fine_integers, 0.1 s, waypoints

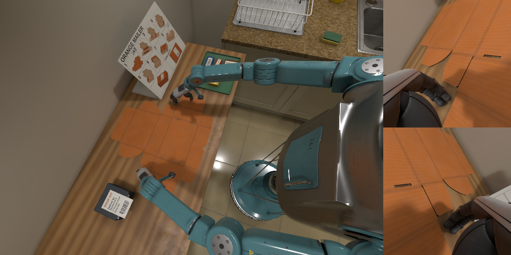R 661 -224 919, -5 -12 -99, 92 37 -9, 69, tips 15 4 124, 21 88 126, 4 89 126. L 663 224 919, -4 13 -99, -92 37 9, 69, tips 15 -4 124, 21 -88 126, 4 -89 125. Base. Camera 399 228 1762, 18 -34 -92, -94 -32 -7
66090,-22428,91892,17350,25735,-2006,6935,1517,439,12425,2072,8848,12555,422,8901,12567,66284,22422,91911,-17290,25711,2037,6874,1499,-445,12432,2103,-8753,12583,431,-8886,12543,0,0,0

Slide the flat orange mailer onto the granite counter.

64509,-22436,91892,17465,25729,-2212,6929,1533,402,12424,2176,8973,12455,377,8920,12548,64703,22415,91911,-17467,25697,2163,7063,1521,-405,12422,2204,-9078,12529,432,-8899,12546,-9,5,0
